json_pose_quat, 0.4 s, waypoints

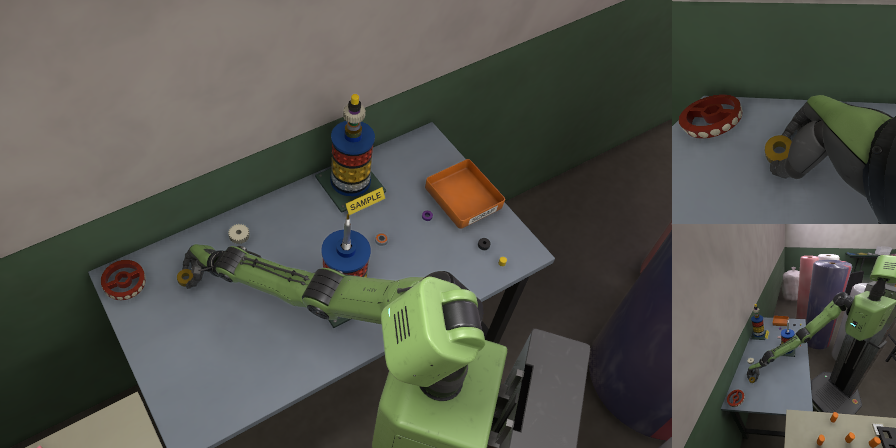R 725 -328 15, 42 31 -85, 59 -81 0, 23, tips 15 19 124, 15 71 125, 6 44 73, -10 41 64. Base. Camera 78 466 1590, 17 -56 -81, -95 -32 2
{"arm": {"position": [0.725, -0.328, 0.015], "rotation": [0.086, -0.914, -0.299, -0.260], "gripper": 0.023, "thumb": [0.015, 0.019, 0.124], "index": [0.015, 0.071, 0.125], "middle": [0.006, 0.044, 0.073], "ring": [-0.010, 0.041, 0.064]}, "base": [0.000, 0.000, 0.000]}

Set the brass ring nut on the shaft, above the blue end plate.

{"arm": {"position": [0.725, -0.328, 0.035], "rotation": [0.083, -0.915, -0.297, -0.260], "gripper": 0.009, "thumb": [0.017, 0.042, 0.119], "index": [0.018, 0.049, 0.119], "middle": [0.006, 0.044, 0.068], "ring": [-0.010, 0.041, 0.060]}}
